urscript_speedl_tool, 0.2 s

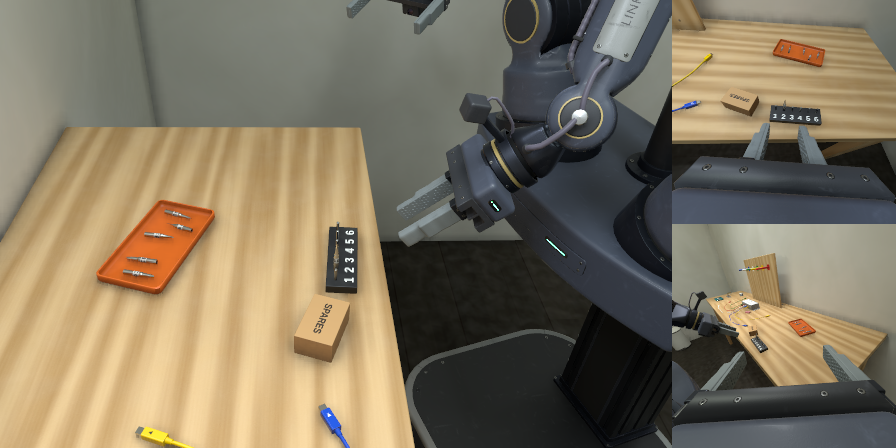R 89 343 951, -53 26 -81, -83 2 55, 110. L 105 458 581, -74 67 2, 3 0 100, 40. Camera 554, 2 62 78, 100 -3 0

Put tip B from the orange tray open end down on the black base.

halt
